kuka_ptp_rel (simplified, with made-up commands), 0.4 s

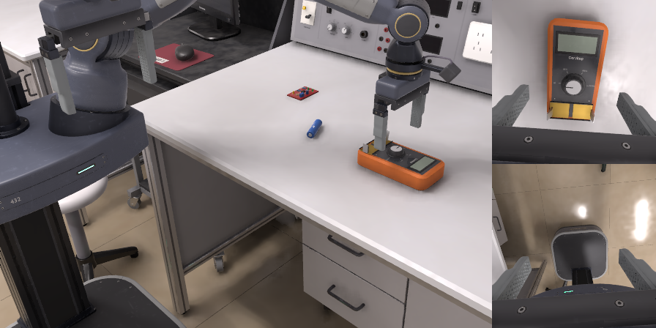R joints -31 34 11 74 -21 86 45, 446 17 337, 0 0 -100, 0 -100 0, 110. L joints 31 53 -6 49 -13 68 -30, 542 547 85, -1 -1 -100, 0 -100 1, 110. Torso joints 516. Camera 1059 -277 609, -65 55 -52, 67 74 -7

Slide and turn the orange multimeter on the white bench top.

R: PTP_REL {A1 -0.01, A2 0.05, A3 -0.01, A4 -0.07, A5 0.00, A6 0.03, A7 -0.01}
L: PTP_REL {A1 0.11, A2 0.85, A3 0.03, A4 -1.07, A5 0.05, A6 0.21, A7 -0.08}
